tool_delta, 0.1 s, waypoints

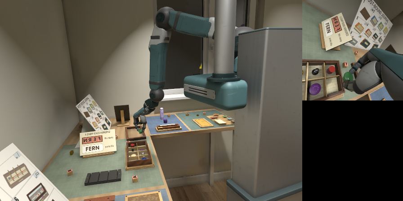R -81 379 978, 0 100 1, -80 -1 60, 11, tips 16 29 124, 15 66 126, 7 44 66. Base. Camera 503, -1 21 98, 100 5 0

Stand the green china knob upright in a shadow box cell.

R500500510500500499489t501506498i501495498m500500500 B500500499
